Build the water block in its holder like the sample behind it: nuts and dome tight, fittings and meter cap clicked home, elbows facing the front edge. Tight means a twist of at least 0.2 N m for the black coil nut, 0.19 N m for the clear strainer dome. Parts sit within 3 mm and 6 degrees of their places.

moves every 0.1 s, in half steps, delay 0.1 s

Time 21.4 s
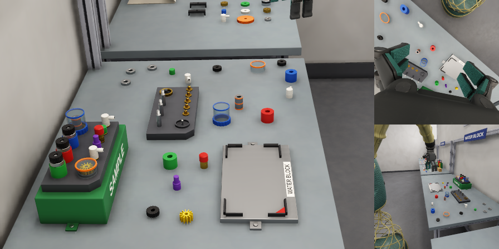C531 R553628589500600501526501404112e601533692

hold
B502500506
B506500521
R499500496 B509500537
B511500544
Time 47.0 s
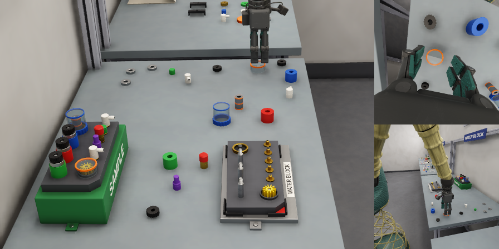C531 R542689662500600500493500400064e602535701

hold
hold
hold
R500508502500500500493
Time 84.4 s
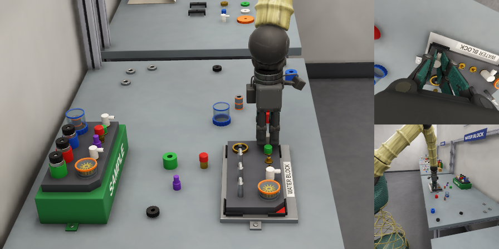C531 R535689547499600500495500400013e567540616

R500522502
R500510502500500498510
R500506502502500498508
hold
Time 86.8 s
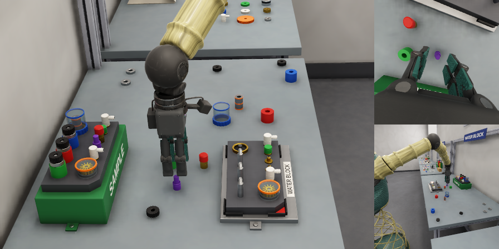C531 R482686520501600500494500400044e550572600

R500508500
R502504500
R502502500
hold
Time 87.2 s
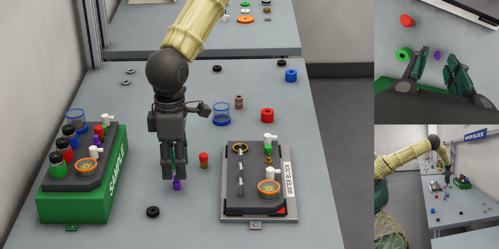C531 R482688520500600500494500400044e550572600

hold
R500508498500502500485
R500520498
R502532498
R500538498
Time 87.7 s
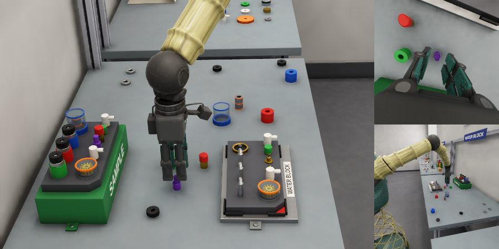C531 R482691519500600500493500400029e549574599

R500534498
R502528500
R502516500
R502506498500498500478
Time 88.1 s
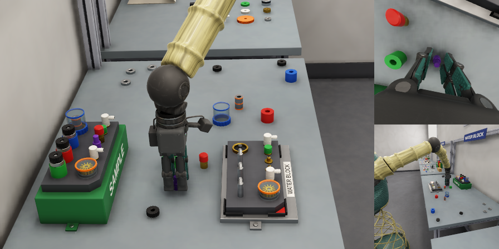C531 R482698519500600500493500400029e548577597

R500502498
R500500500500498500500
R500500500
hold
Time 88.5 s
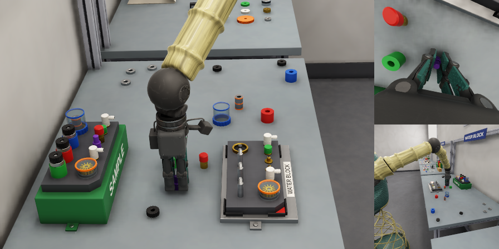C531 R482698519500600500494500400014e548578597

hold
R506466499e504480511
R516432499e513456519
R542408502e528426524
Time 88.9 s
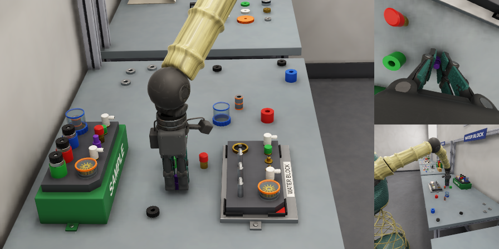C531 R483694519500600500494500400013e549573599

R575408503e539410528
R602422502e546404527
R622448504e549412522
R631476506500502498500e549424512
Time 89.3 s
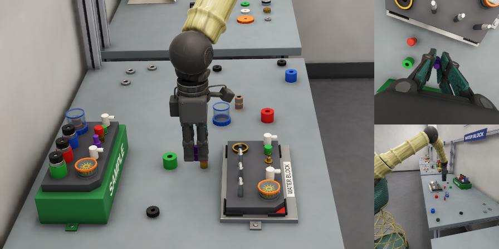C531 R500676520499600500494500400013e559552605

R631498506e544438503
R619520505e535456491
R599536503e524474482
R565540503e510494482
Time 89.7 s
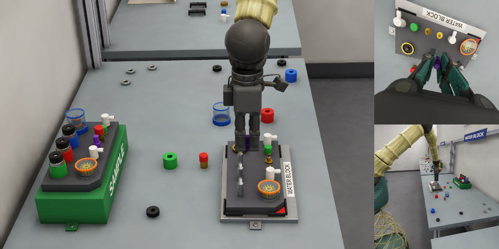C531 R527677521499600500493500400013e568542603

R533534500
R510524500
R504514501
R502506500
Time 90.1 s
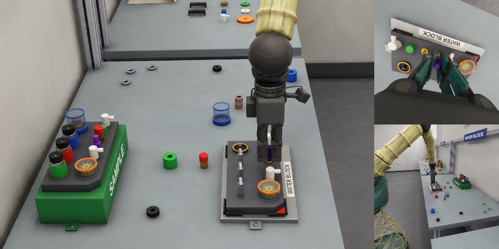C531 R533684521500600500493500400013e567543601

R500504500
hold
hold
hold
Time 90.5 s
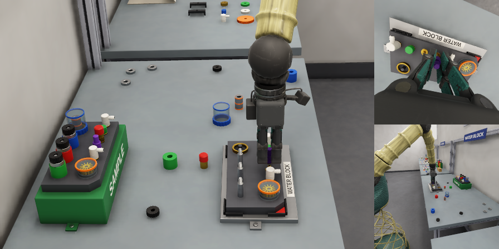C531 R533684521500600500493500400013e567543600

hold
R502504498
R502510498
R502516498
R502518500
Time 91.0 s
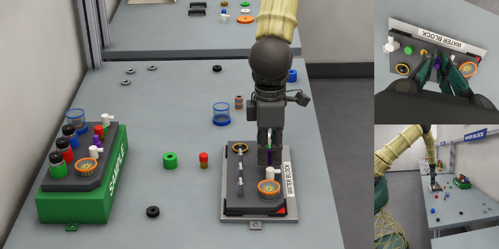C531 R533686521500600500493500400013e567544599

R502522500
R500522500
R500526500
R500526500
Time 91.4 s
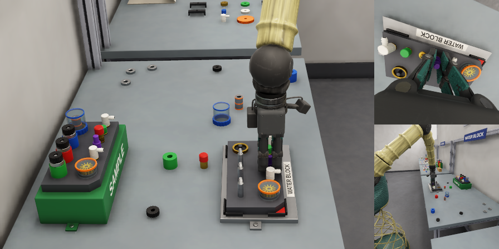C531 R533690521500600500493500400013e566546597

R500532500e489518492
R500536500
hold
hold
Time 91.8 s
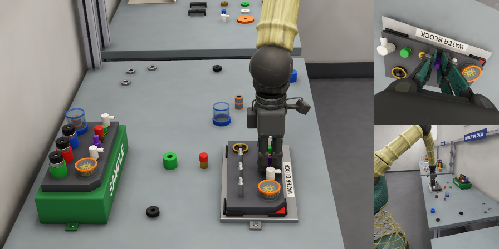C531 R533690521499600500493500400013e566546598

R500522500
R500510500500500498510
R500508500500500498508
hold
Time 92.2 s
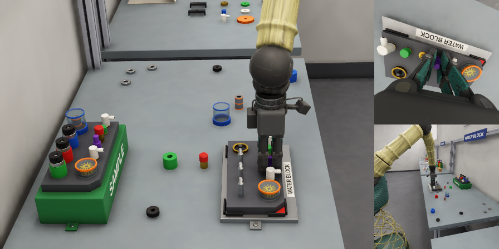C531 R533690521500600500493500400020e566546598

hold
R502494500
R500484500
R500468500
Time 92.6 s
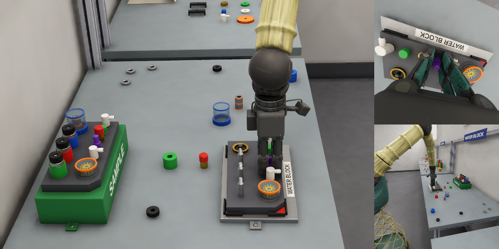C531 R533690521500600500493500400021e566546598

R500444500e516472524
R498426502e518466532
R489430506e514472533
R473448511e504486533
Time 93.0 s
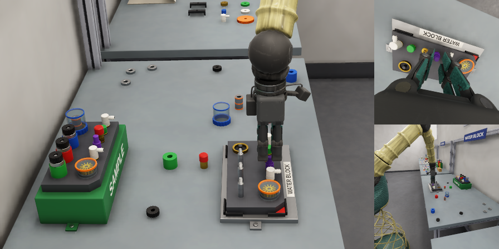C531 R533677521500600500493500400021e569539604

R442476527e484508538
R412500544500500500523e469528541
R398520553e460542539
R398534553e457550532
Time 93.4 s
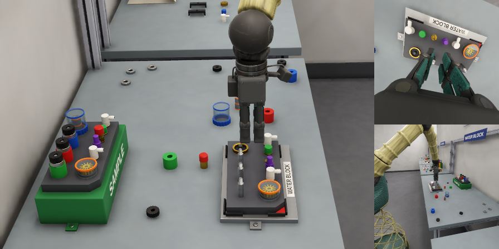C531 R519673529501600500493500400021e564544613

R407540545e459552522
R426544536e464550515
R453540523e475538505
R475534513e484524499
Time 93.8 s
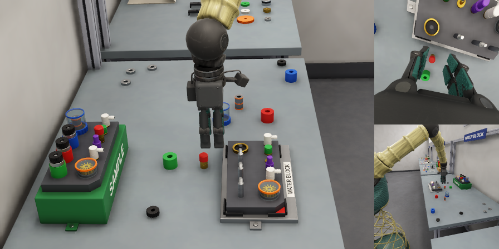C531 R500682538501600500493500400044e556555617

R491522504e493512495
R498514500502500502500e497506495
R500506500
R500502500
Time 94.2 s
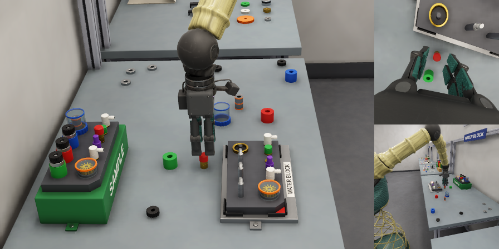C531 R498687539500600500493500400044e554557616

hold
R502500498
hold
hold
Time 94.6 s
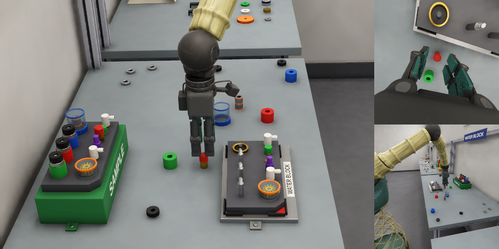C531 R498687539500600501493501400044e554557616

hold
R500506498500500500488
R498516498
R498526498
R500530498
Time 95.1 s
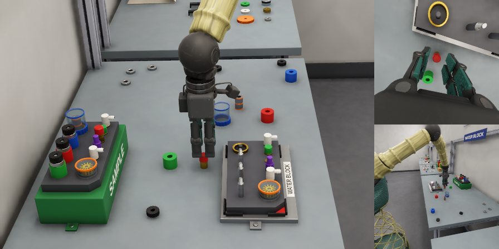C531 R498689539500600501493501400033e554559615

R502528500
R502522500
R500512498
R500506498500500500477
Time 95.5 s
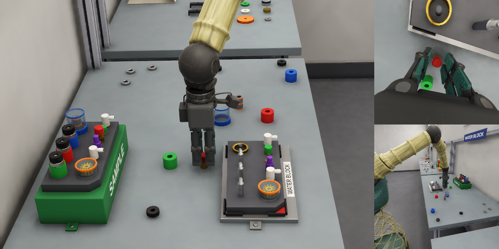C531 R498695539500600501493501400032e552561613

hold
R502500500500498500500
hold
hold
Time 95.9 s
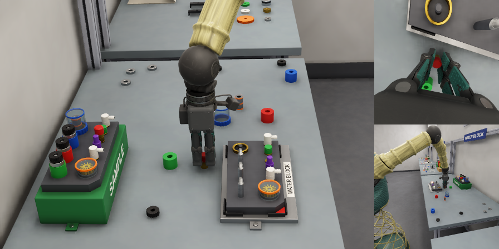C531 R498695539500600501494501400017e552561613

hold
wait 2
R502468498
R511436496e518464520
R536412491e532444523
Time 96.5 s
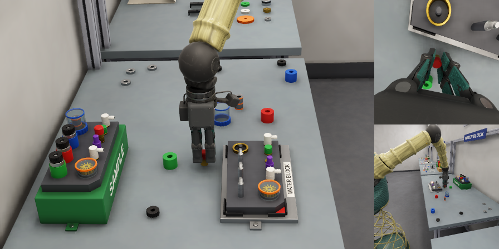C531 R498689538500600500494500400017e554557615

R566412485500500500500e542432514
R593436476
R612468471
R612500471
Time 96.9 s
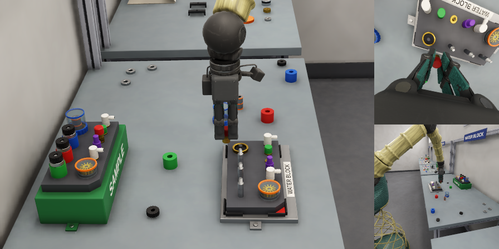C531 R517675534499600500494500400016e565542615

R599518475500502498500e526476471
R571526481e511492476
R541524490e504500480
R519518496e498504489
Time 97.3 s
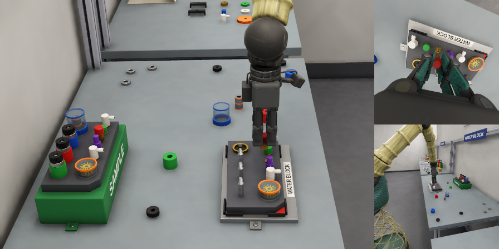C531 R533680530500600500493500400016e569539608

R506512499e497506495
R500506500e498504498
R500504500e498502500
Re498500500
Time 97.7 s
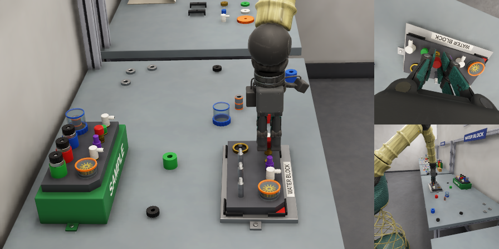C531 R534682530500600500493500400016e568540608

hold
hold
hold
R502504500
R502508500
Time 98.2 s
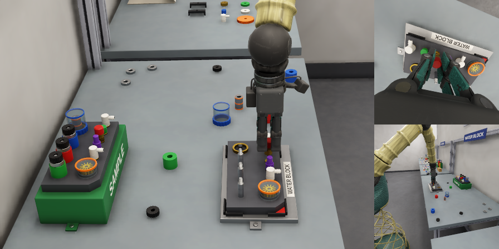C531 R534682530500600500493500400016e568540608

R502514500
R502520500
R502522500
R500522500
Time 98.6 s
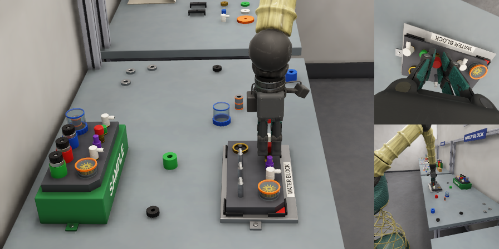C531 R534685530500600500493500400016e567541606

R500526500
R500532500
R500530500
R500534500
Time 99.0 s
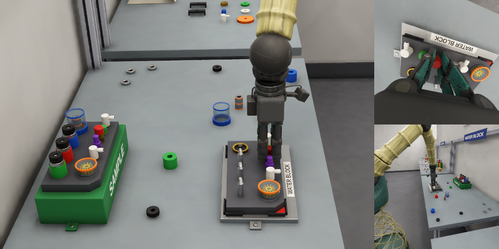C531 R534687530499600500493500400016e567542604

hold
hold
R500520500
R500510500500500498510
R500506500500500498509
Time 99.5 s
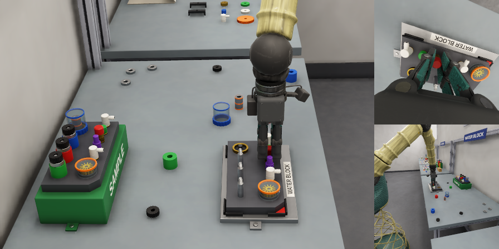C531 R534687530499600500493500400016e567542604

hold
hold
R502494500
R500484500
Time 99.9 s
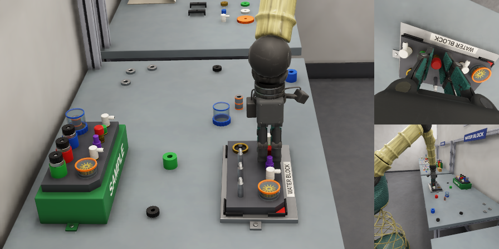C531 R534688530500600500493500400026e567542604

R500470500e506488520
R500440500e514476531
R500418502500498500500e522464541
R499414516500490500500e522464555
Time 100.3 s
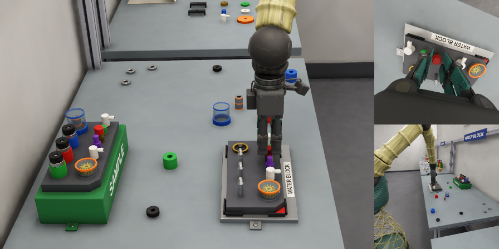C531 R534675530500600500494500400026e570537611

R497430536500478500500
R488454569500458500500
R484476599500442500500e488508624
R483498615500434500500e481526639
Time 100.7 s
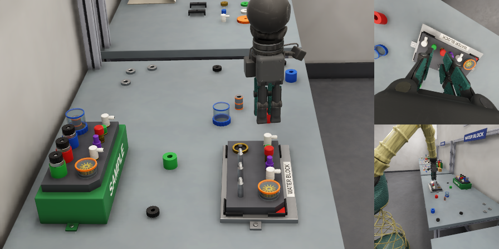C531 R532665541500600500517500401026e571534631

R482510619500430500518
R483522617500430500500
R486528613500430500500e492548625
R486532613502432500500e496554622
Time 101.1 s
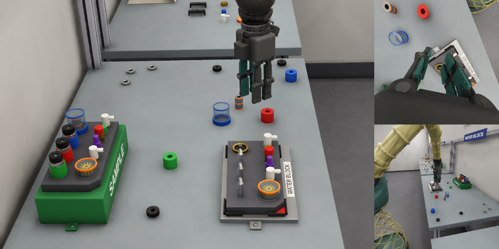C531 R529668567500600499564499423044e568543661

R483538615502434500500e501558616
R484542609500434500500e507560609
R486544603500436500500e511558600
R488542589502446502500e512552582
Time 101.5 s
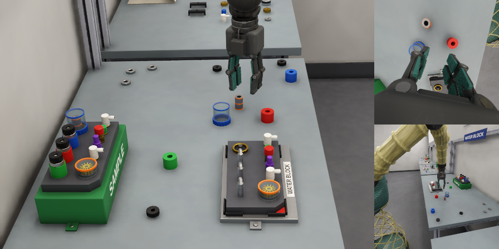C531 R525676591501600499593499464044e570556686

R492540572502458502500e510544563
R495534546502472500500e505532538
R497526526502484500500
R498518510502492500500
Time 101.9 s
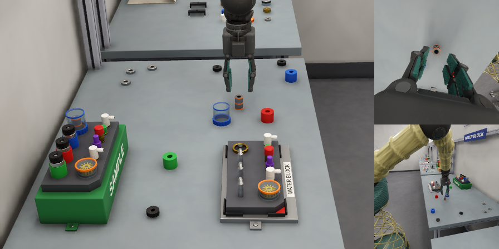C531 R523684606500600500600500492044e571564696

R500510500
R500506498
hold
hold
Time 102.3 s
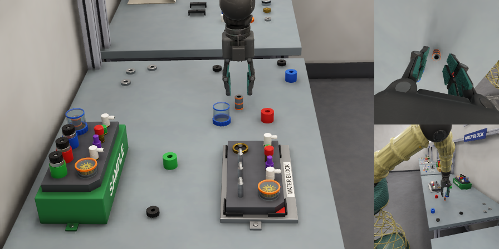C531 R523687606500600500600500494044e571564695

hold
R500500498
hold
hold
hold
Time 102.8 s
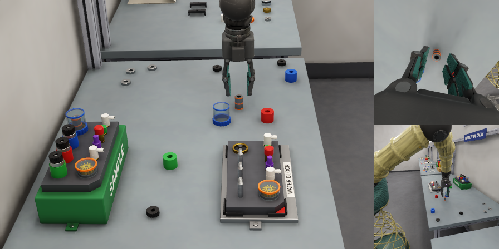C531 R523687606500600500600500494044e570564695

R502506500500500500489
R500514502
R500524502
R500530500
R500528500
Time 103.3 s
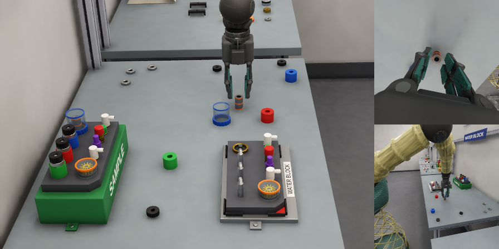C531 R523691607500600500600500494033e569566694

R502522500
R502514498
R502506498500500500482e497508504
R500500500
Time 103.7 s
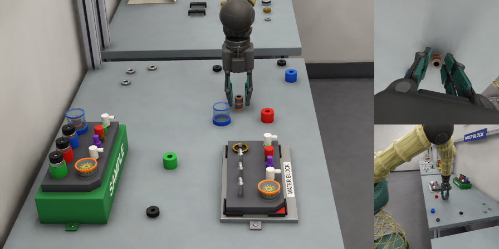C531 R523695607500600500600500494032e567567693

R500498500500498500500
hold
hold
R500500498500500500496
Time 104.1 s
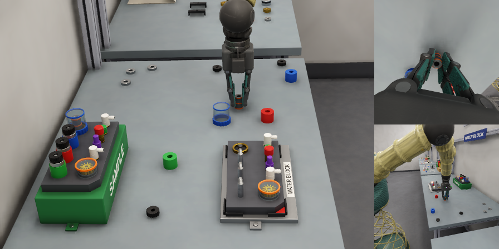C531 R523695607500600500600500495018e567567693

hold
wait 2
R501472494500500502500
R500444482
R498430449e503468476
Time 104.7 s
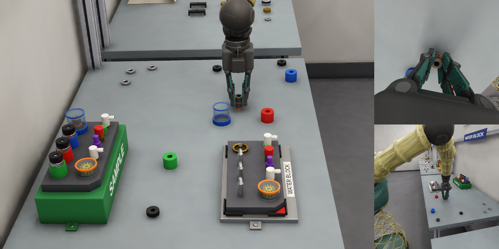C531 R522691606500600500600500495018e569564693

R496432418e486466446
R494446395e475464420
R494460385e470470406
R493474382e467480400
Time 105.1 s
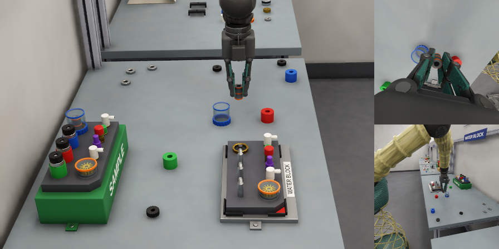C531 R522678587500600501600500495018e564557677

R493484380498502500500e467488398
R494494378e468496394
R493500380e470500394
R493508391e472508403
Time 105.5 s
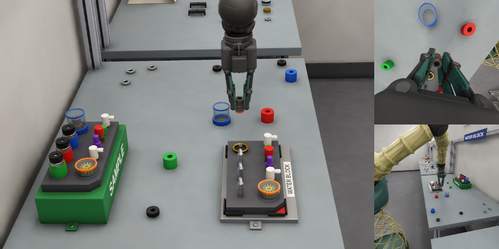C531 R520675561500600501600500494018e557555653

R494516407e478512416
R496520438e483514442
R497520465e488514467
R498516487
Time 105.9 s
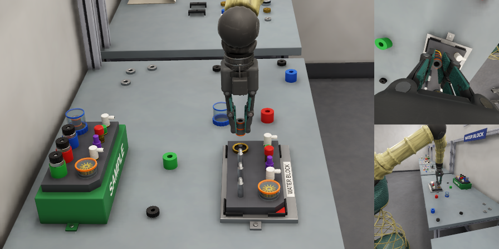C531 R519679543500600500600500494018e553558639

R500512498
hold
R500504500
hold
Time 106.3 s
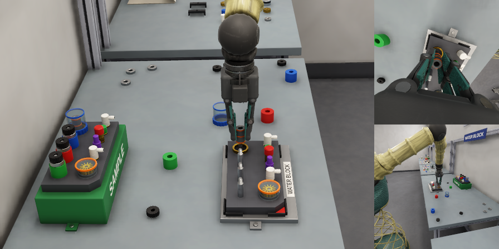C531 R519681542500600500600500494018e553559638

hold
hold
R502504502
R501508504
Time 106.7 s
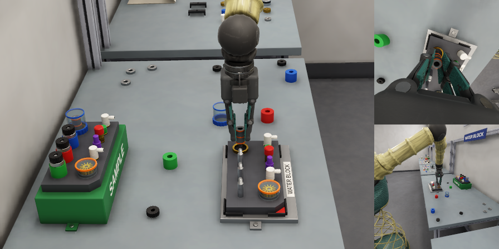C531 R519681542500600500600500494018e553559638

R502514502
R500518500
R500524500
R500526500
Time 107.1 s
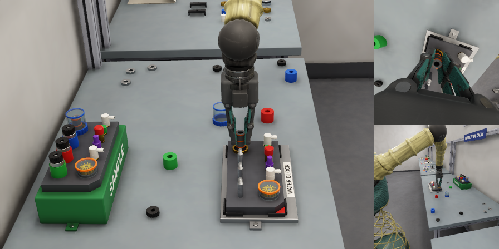C531 R519686543500600500600500494018e552561637

R500518500
R500510500
hold
hold
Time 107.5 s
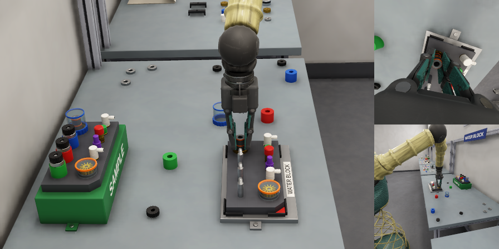C531 R519687543500600500600500494018e551561636

R502504500
R502502500500500500510
R502502500500500500508
hold
hold
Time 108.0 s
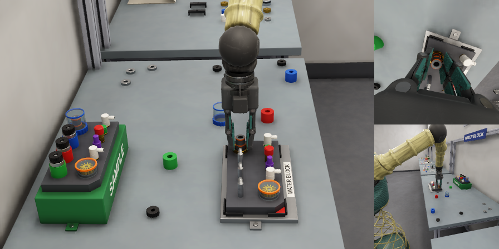C531 R519688543500600500600500494027e551561636

R500496498
R500482498e503496507
R500460500e507488514
R496428501e518472524
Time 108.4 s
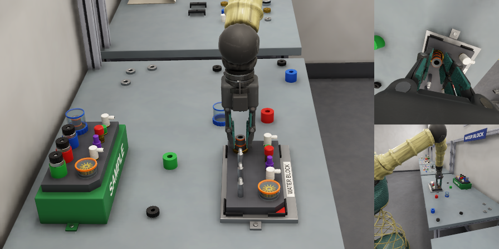C531 R519684543500600500600500494027e552560638

R488406500e522466523
R466414497e513480515
R438442496e500500502
R409486496e482528486
